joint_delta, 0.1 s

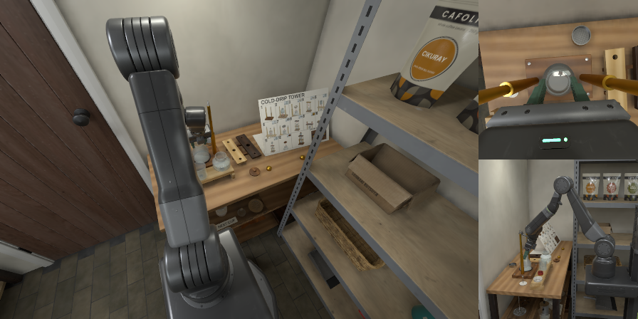R joints 10 43 91 9 25 -17, 599 -147 847, 37 0 -93, 0 -100 0, 48. Torso joints 417. Base. Camera -97 -35 1458, 62 -29 -73, -43 -90 0

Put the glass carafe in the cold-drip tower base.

R500501499501500499520 B500500500
